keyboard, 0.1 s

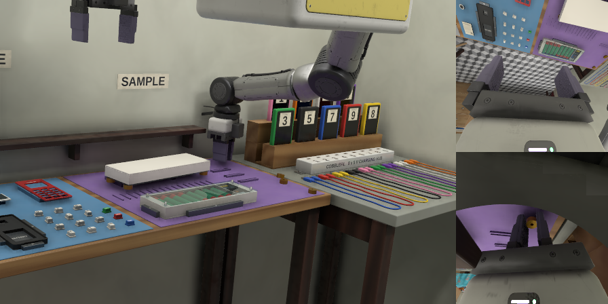R 20 383 1638, 0 100 0, 47 0 89, 18. L -225 73 1201, 0 100 0, 68 0 73, 94. Base. Camera 405, 2 22 98, 100 -9 0

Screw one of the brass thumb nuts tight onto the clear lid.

R> d1 r16 s8 e1 x18
